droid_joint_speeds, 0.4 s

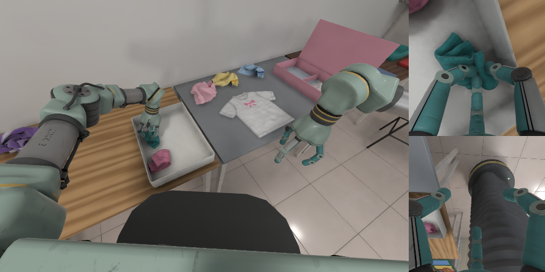R joints 90 62 -87 124 -114 106 26, 377 -259 1000, -10 14 -98, -99 -6 10, 89, tips 0 -53 147, 46 26 146, -46 26 147. L joints 83 24 -116 57 -117 97 127, 569 304 820, -19 29 -94, -50 79 34, 9, tips 0 21 147, 7 -4 146, -7 -4 146. Torso joints 398. Base. Head 3 52. Camera 102 3 1426, 62 3 -79, 5 -100 0

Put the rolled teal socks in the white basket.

[0.00, 0.00, 0.00, 0.00, 0.00, 0.00, 0.00, 0.37, 0.000, 0.000, 0.000, 0.000, 0.000, 0.000, 0.000, 0.000, 0.000, 0.00, 0.00, 0.00, 0.00, 0.00, 0.00, 0.00, 0.88, 0.000, 0.023, -0.001, 0.000, 0.000, 0.000, 0.000, 0.000, 0.000, 0.000, 0.000, 0.000, 0.000, 0.00, 0.00]
